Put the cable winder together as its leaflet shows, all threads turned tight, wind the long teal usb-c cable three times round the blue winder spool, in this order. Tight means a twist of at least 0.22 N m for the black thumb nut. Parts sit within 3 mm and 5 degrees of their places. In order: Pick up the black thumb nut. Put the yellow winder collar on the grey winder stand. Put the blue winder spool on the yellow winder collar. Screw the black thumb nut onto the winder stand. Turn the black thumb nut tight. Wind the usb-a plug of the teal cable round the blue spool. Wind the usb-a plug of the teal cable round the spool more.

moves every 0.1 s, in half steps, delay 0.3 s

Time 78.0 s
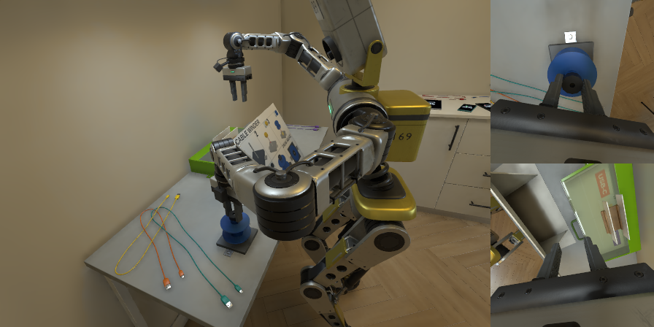C529 R488565497500600500421500561040e550521532 L479621385500600500573500432040e508557319

L500476500
L502456494504494498500
L502466466511474491500
L504492436519454485500
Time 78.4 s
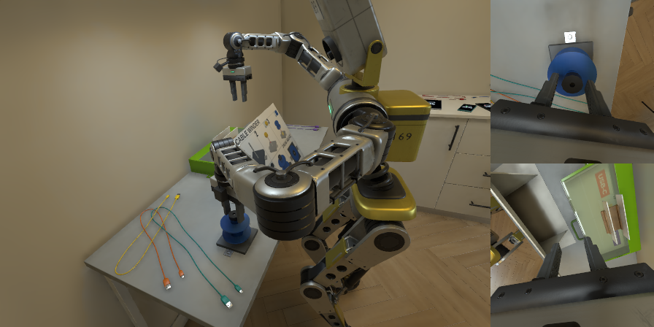C529 R488565497500600500421500561040e550521532 L479620385500600500573500431046e508557319

L505514423527442484500
L503528424531438486500
L499532428531436490500
L497532432532436494500
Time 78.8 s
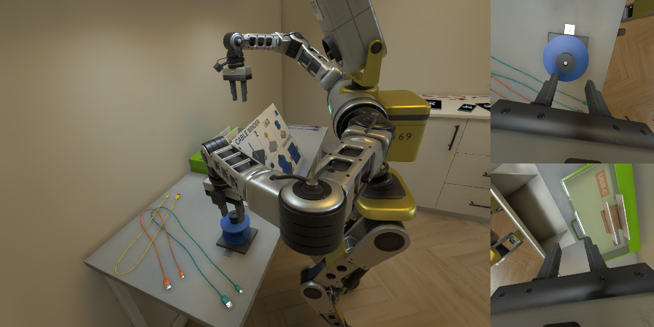C529 R487565497500600500421500561040e550521532 L480615376506599512587500451046e516557312

L497532434534436498500
L495530432534438502500
L491530428532438506500
Re500500500 L491532424533438510500e586504490
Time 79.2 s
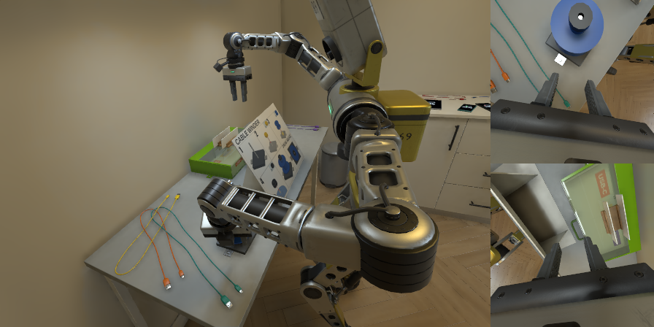C529 R488565497500600500421500561040e550521532 L480622360500592538600501499046e537560301

L489532421531438514500e580510496
L488532421525444516500
L490530439517460513500
L490524465509476507500
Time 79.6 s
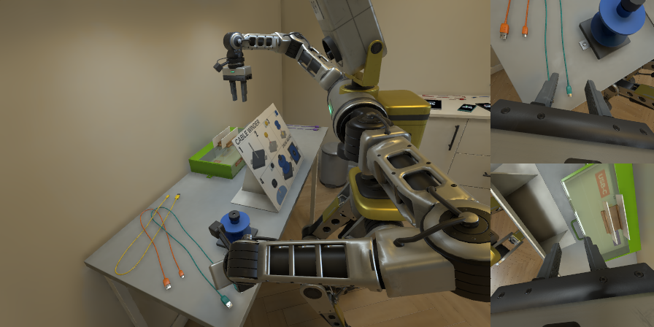C529 R488565497500600500421500561040e550521532 L478629344472579555589500546046e557560297

L493514486502488504500
hold
L500500502
hold
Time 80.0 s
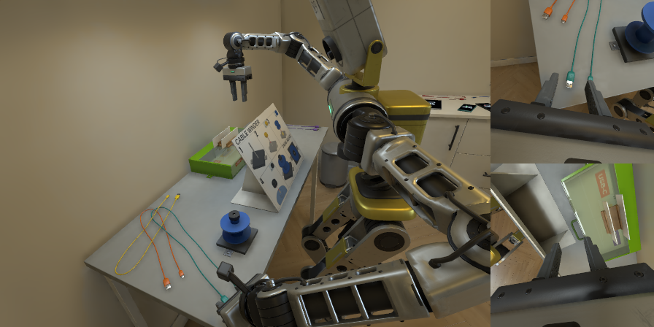C529 R488565497500600500421500561040e550521532 L476635332451570552573500568046e566562297

L498502502500502500481
L491516513502504500500
L482528523502506500500
L479528521500506500500
L487520515
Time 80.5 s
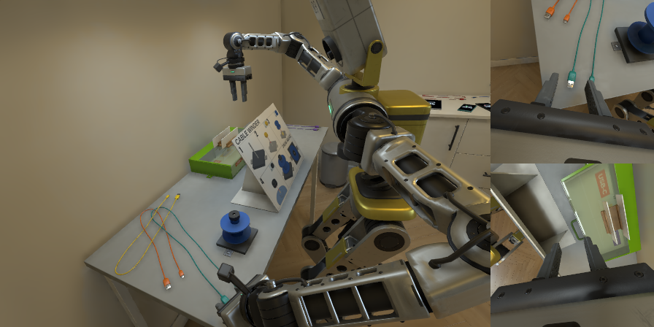C529 R488565497500600500421500561040e550521532 L476635332451570552573500568042e566563297

L495510508
hold
hold
hold
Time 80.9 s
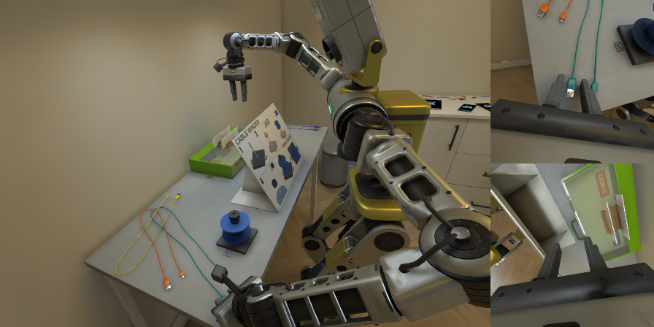C529 R487565497500600500421500561040e550521532 L472641336453569555576500566027e558564297

L500500500500500500473
hold
hold
hold
L500492502
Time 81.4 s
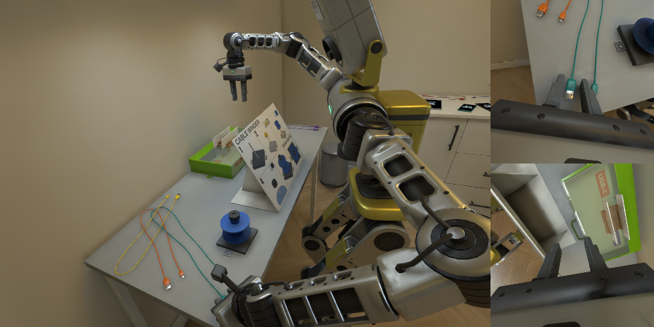C529 R488565497500600500421500561040e550521532 L472641337453569555576500566019e558564297

L504476506
L513458519500500496500
L527444540497502490500
L540444561495504480500
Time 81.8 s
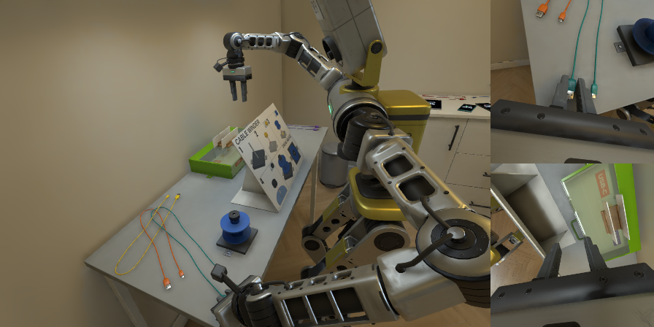C529 R487565497500600500421500561040e550521532 L472640337453569555576500565014e558564297

L551456577492508470500
L556470582492508466500
L554482582492506468500
L554490578494506474500
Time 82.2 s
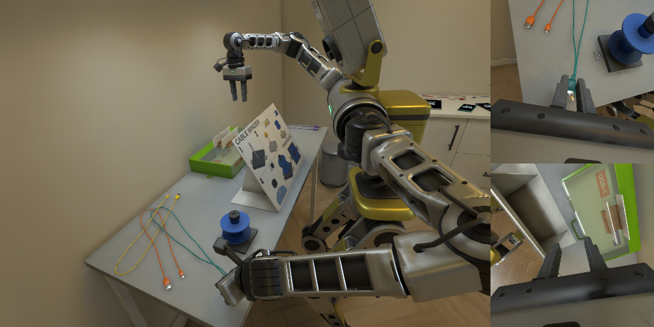C529 R488565497500600500421500561040e550521532 L478629346459574553576496564014e563559297

L553494577497504482500
L547496577495502486500
L541496577489502487500
L527496578481502483500
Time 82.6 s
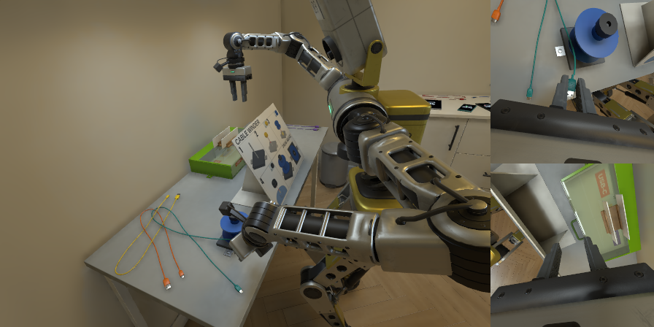C529 R488565497500600500421500561040e550521532 L490625364480584550577482561014e557556297

L509494578475502482500
L491494577471502480500e348528563
L477494574469502480500e347514585
L463494567469502482500
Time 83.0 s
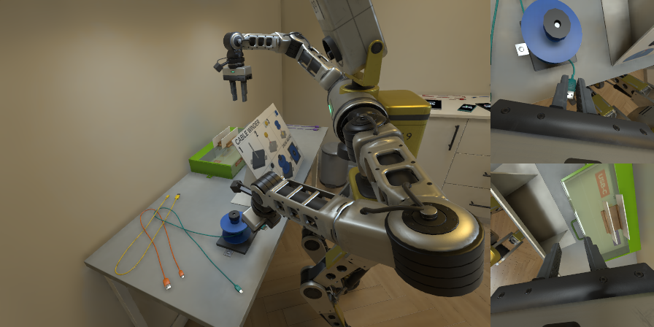C529 R488565497500600500421500561040e550521532 L498624381491590542576479561014e543560299

L450494560469502482500
L437496548473504484500
L428500535477504486500
L421502515481502491500
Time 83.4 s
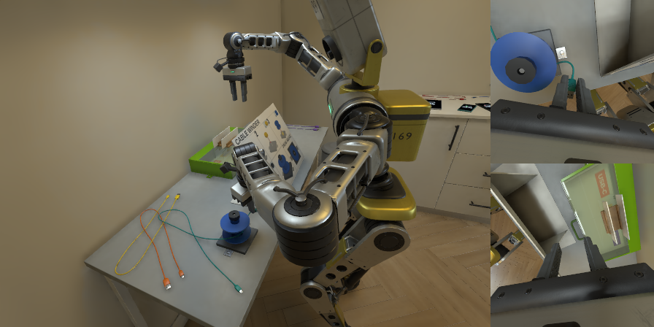C529 R487565497500600500421500561040e550521532 L493623397505598520575483564014e511564316

L417506494486500499500
L420508473490500503500
L425510453492502507500
L439508436494500506500
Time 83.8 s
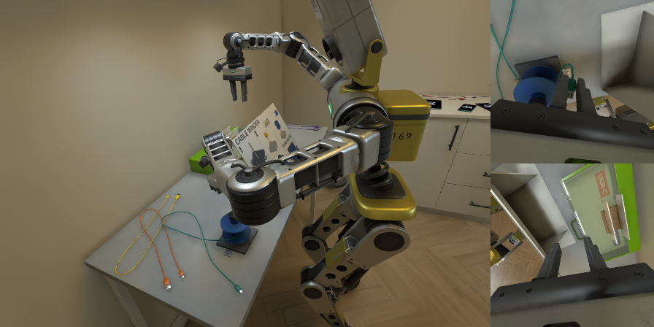C529 R487565497500600500421500561040e550521532 L478622404517599501574486566014e495564336

L459506423496500504500
L478504415496500504500e523490456
L498504412496500504500
L520500416
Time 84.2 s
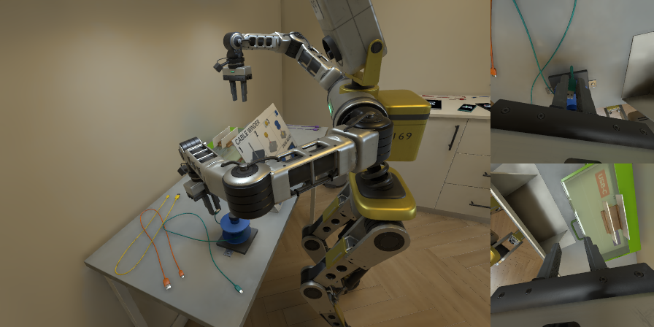C529 R487565497500600500421500561040e550521532 L462624395514599495575492566014e495563338

L541500423496500502500
L558500436
L571500451500500500500
L580500468502498502500
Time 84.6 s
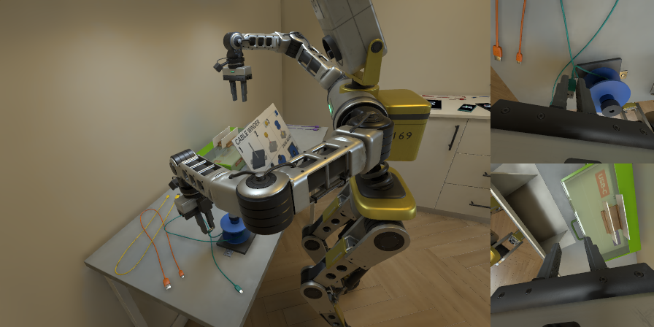C529 R488565497500600500421500561040e550521532 L461625376511599493575496566014e502562326

L585500488504492504500
L585500508504480504500
L582500528506466506500
L571500541506456506500
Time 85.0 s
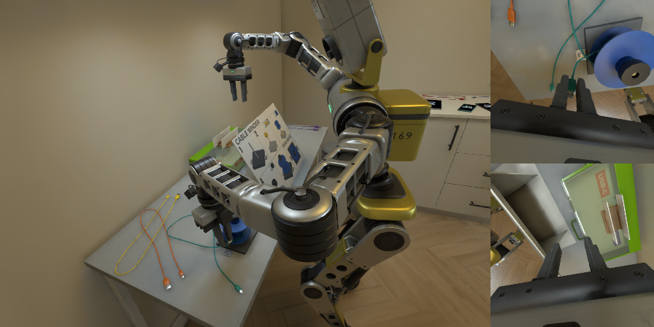C529 R488565497500600500421500561040e550521532 L476625365509599493575498566014e516561312

L555498548506450504500
L540498553504446502500
L528498556504446502500
L518496555502446502500e460498527
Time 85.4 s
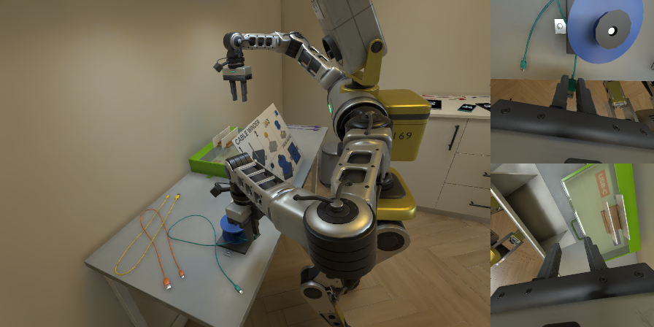C529 R488565497500600500421500561040e550521532 L494625370505600499557498582014e524562307

L508496556502446500500
L500496556502446498500
L494496553502446496500
L485496551502446496500
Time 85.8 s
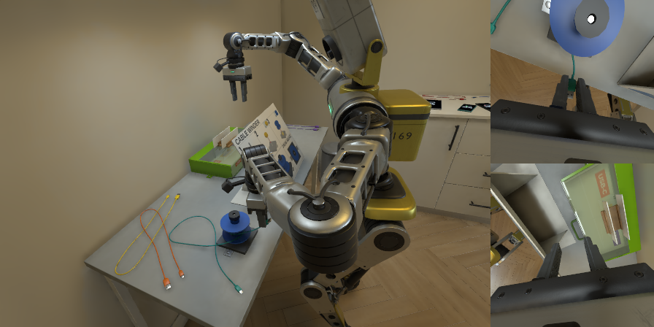C529 R488565497500600500421500561040e550521532 L501624382503600503520496598014e518562311

L477498550502448496500
L469498548502448496500
L461498545502446494500
L453500539500446494500
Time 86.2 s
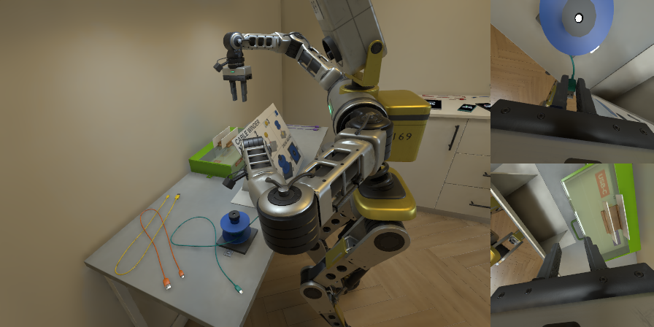C529 R488565497500600500421500561040e550521532 L499623394503600505479495598014e508563319

L440500534500448494500e474496536
L440498526502456496500
L451498517502468496500
L468500508502482498500
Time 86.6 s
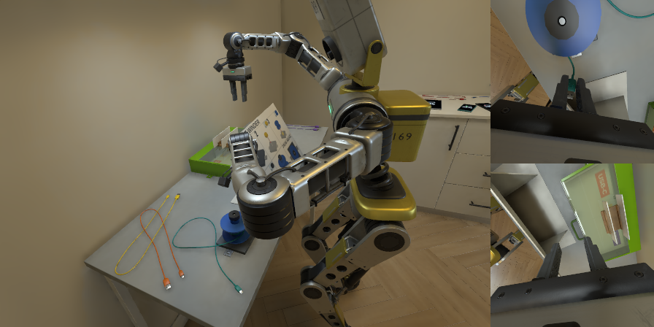C529 R488565497500600500421500561040e550521532 L491623403505600507442497581014e500564329

L486500503502492500500
hold
hold
L481500511502496498500
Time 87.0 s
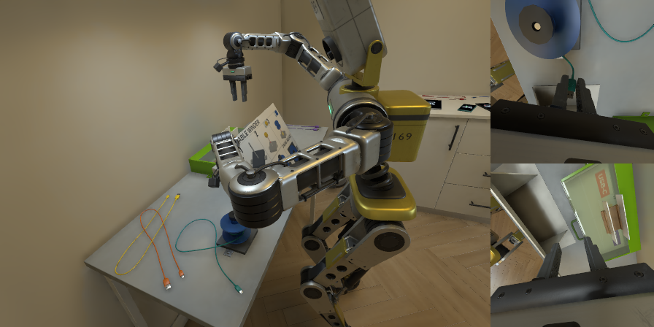C529 R488565497500600500421500561040e550521532 L480623407507599509423499564014e497564333

L462500527504490496500
L453498551504490496500
L449498572504494498500
L443500580504496502500
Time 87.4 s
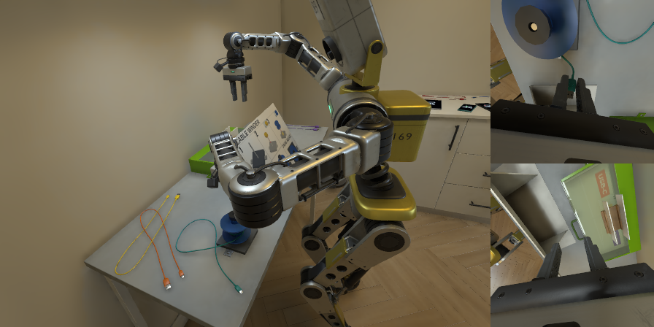C529 R488565497500600500421500561040e550521532 L478623408507599510421499562014e497564334

L437500581504498506500
L433500577503498510500
L431500575501498516500
L427500571501498520500
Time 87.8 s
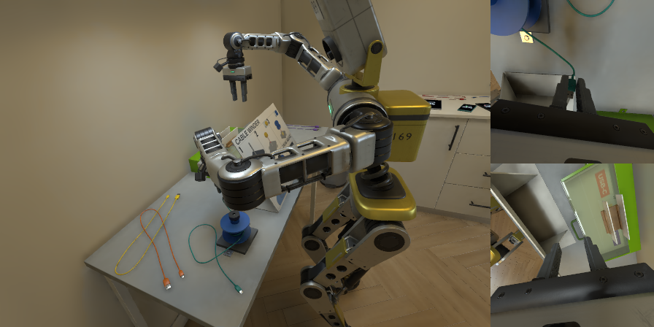C529 R488565497500600500421500561040e550521532 L467623422509599513418500557014e490565349

L420502566502498522500
L414502560502498526500
L414502554504498528500
L429500539504498524500
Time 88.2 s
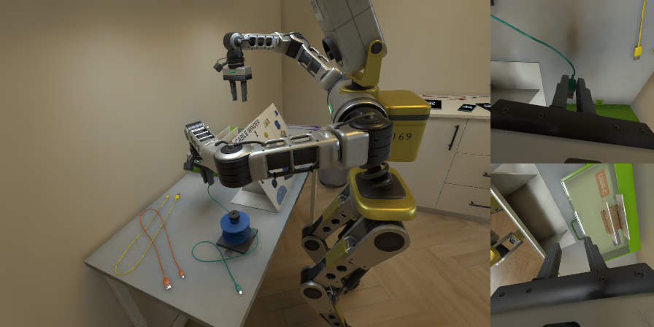C529 R488565497500600500421500561040e550521532 L451623439499599514418491556014e487565368

L448500524503498516500
L471500512503500510500
hold
hold
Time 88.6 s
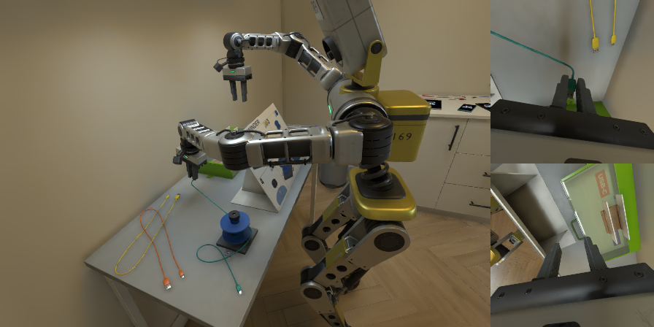C529 R488565497500600500421500561040e550521532 L434623450482597515419477554014e488565385

hold
hold
hold
hold
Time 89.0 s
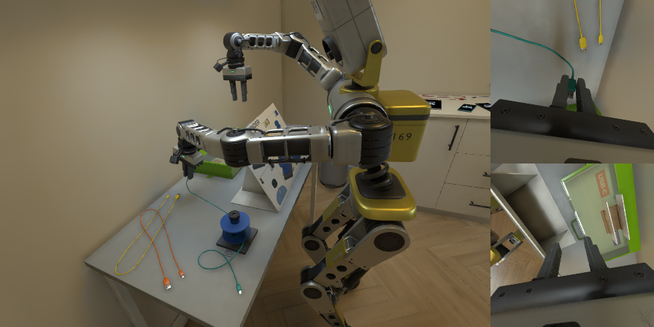C529 R488565497500600500421500561040e550521532 L430623452478596516421473554014e489565387

L496498496
L479492483500500504500
L458484467501500508500
L438476446499498514500
L427472433497498516500
L429472423495498516500
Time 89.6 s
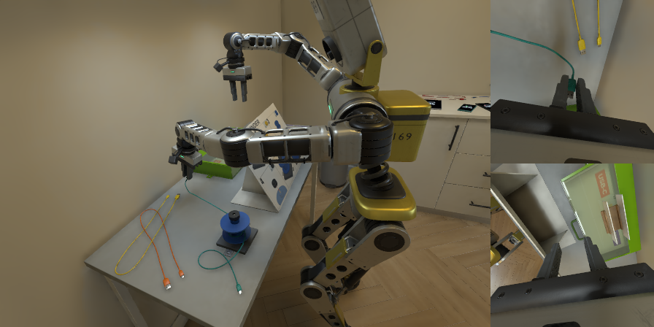C529 R488565497500600500421500561040e550521532 L428623450477596516421472554014e488565387

L434472418495498516500
L440472412495498514500
L448472409497498512500
L457472407499498508500
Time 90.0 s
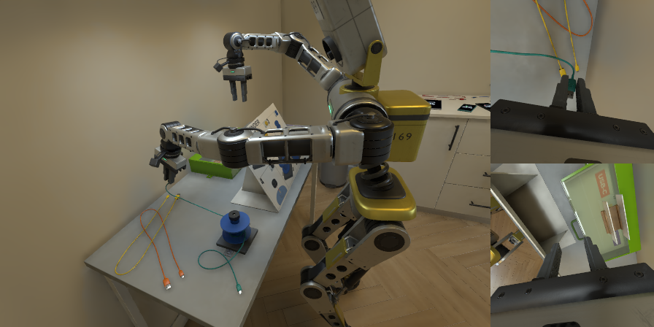C529 R488565497500600500421500561040e550521532 L414617436466593514424464554014e487563381

L463470404498500506500
L471470402496500504500
L479468401494498500500
L493470400494498494500
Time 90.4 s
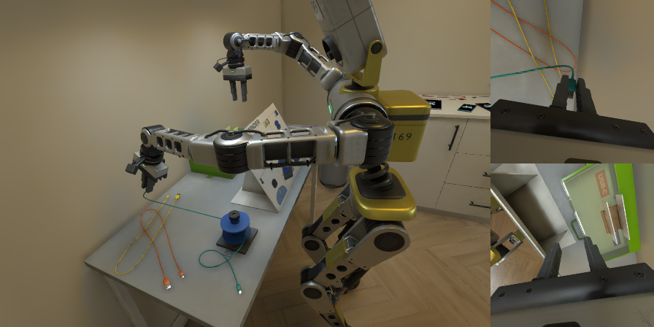C529 R488565497500600500421500561040e550521532 L403611415458590511426459554014e487560371

L505472397495500492500
L517476399495500488500
L529480400495500484500
L539488401495500480500
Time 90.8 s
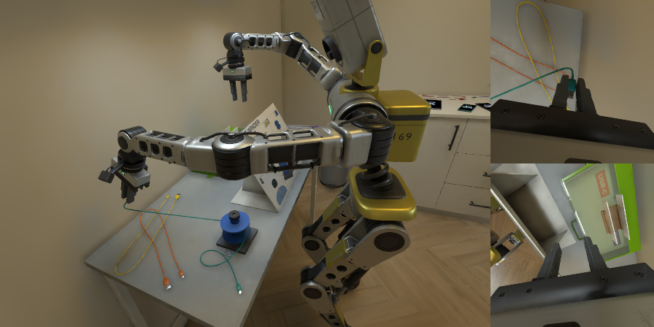C529 R488565497500600500421500561040e550521532 L398604393458591507426462555014e487557361

L545494401494500478500
L547498403496500478500
L550498404497500480500
L556498408497500480500
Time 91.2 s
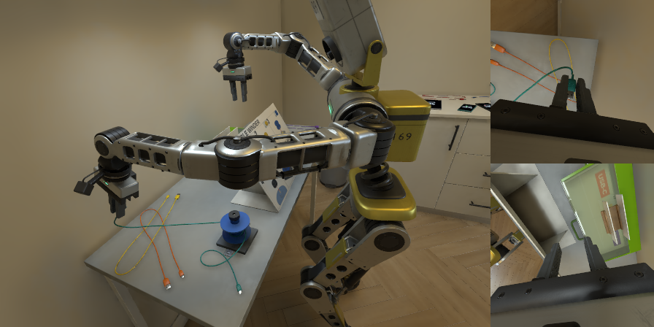C529 R488565497500600500421500561040e550521532 L404599371469595504422472556014e490555348

L562498412499500482500
L568500417499498486500
L575500423499498488500
L581500428499500490500e561498426
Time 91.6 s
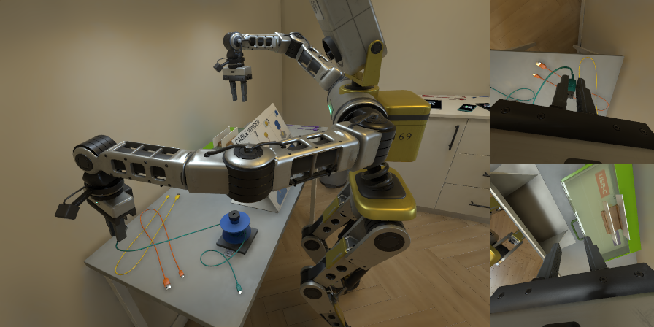C529 R488565497500600500421500561040e550521532 L416599350484599502419486557014e495554337

L586498436499502490500
L592500444499500492500
L595500451502500494500
L597500459502500494500
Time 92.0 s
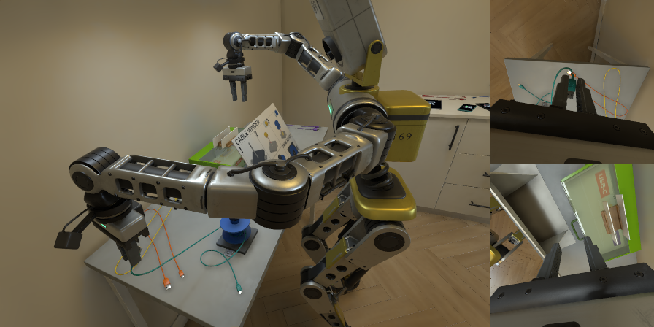C529 R487565497500600500421500561040e550521532 L432599332492600501417493556014e507554320

L600500467502500494500
L603500475502500494500
L605502483502500494500
L606504491502500494500
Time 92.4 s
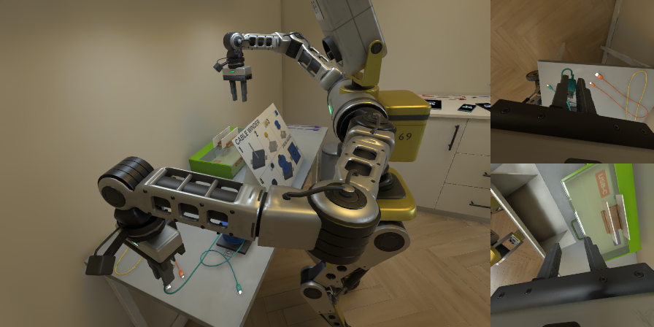C529 R488565497500600500421500561040e550521532 L454599321497600501417497556014e525556306

L606504501502500494500
L607504509501500492500e581516488
L605504517503500490500e576520495
L602504527505500490500e578512497
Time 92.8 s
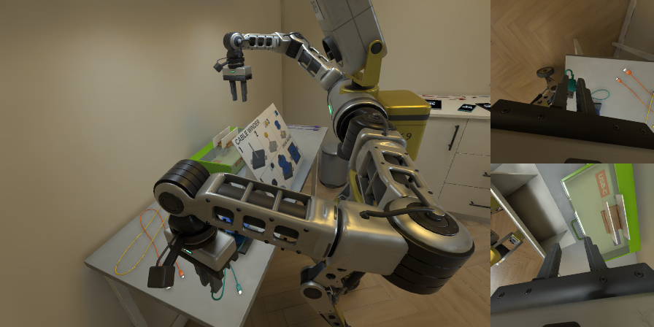C529 R488565497500600500421500561040e550521532 L477599317501600502417499556014e545559299

L601504537507500489500e578492501
L599504545507500485500e568474503
Re502498500 L592502552509500483500e557462508
L571502547509500483500e539462507
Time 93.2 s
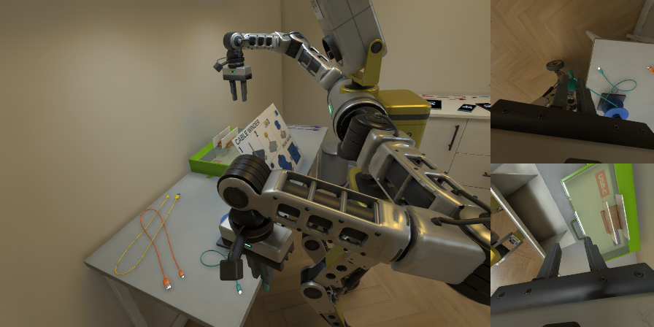C529 R487565497500600500421500561040e550521532 L500600321507600505418503557014e563563297

L547500535507500485500e516470505
L521500519
hold
hold
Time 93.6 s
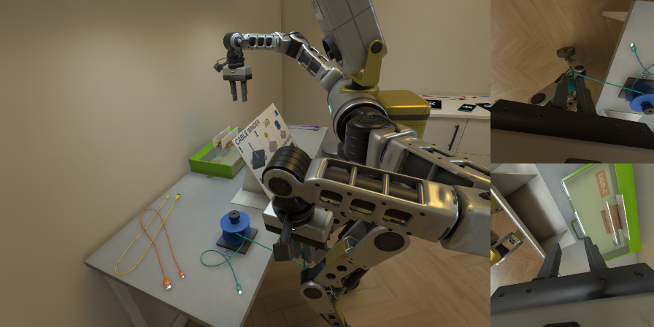C529 R488565497500600500421500561040e550521532 L520601332517598511418508557014e577556299

hold
L523498512501500492500e506478504
L548498531505500484500e514472505
L560498554510500473500e496484500
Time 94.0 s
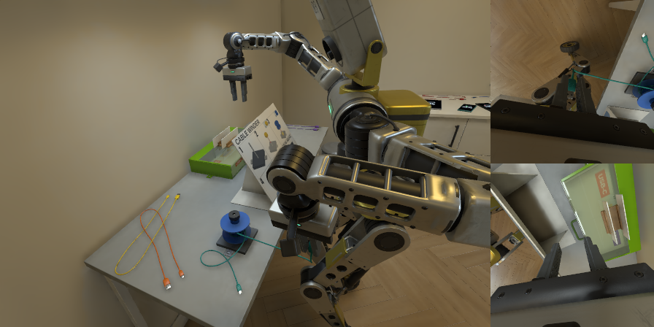C529 R488565497500600500421500561040e550521532 L523601334521597512419510557014e577554299

L559498572514500465500e466496494
L540498587511502463500e423506487
L521498597508502465500e387518488
L505498600502502472500
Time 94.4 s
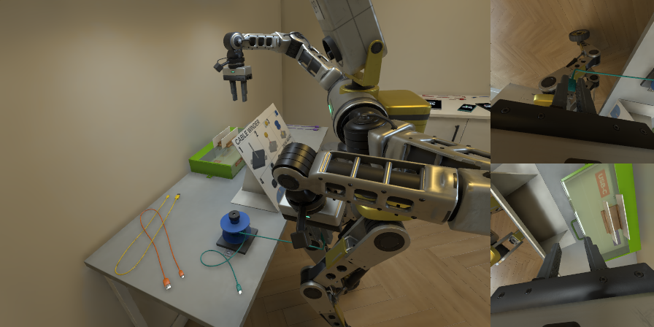C529 R488565497500600500421500561040e550521532 L533601343534592518420518558014e578550299

L493498599497502480500
L483496597493504492500
L473496596492502505500
L460496593491500515500e364530563
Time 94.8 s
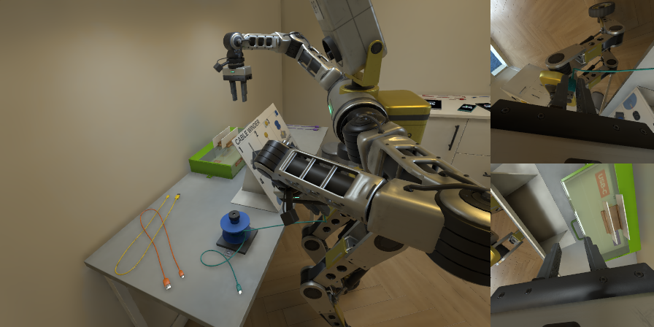C529 R488565497500600500421500561040e550521532 L536601364555581520427534560014e556554297

L450496588492500525500
L437496581492500531500
L427498575496498532500
L418498568500498532500
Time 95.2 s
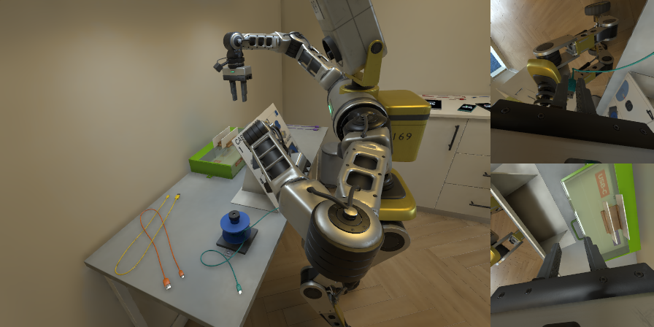C529 R488565497500600500421500561040e550521532 L529600384550585513427534559014e524563307

L418496560502498528500
L433496543503498520500
L452498525503500512500
L475500512
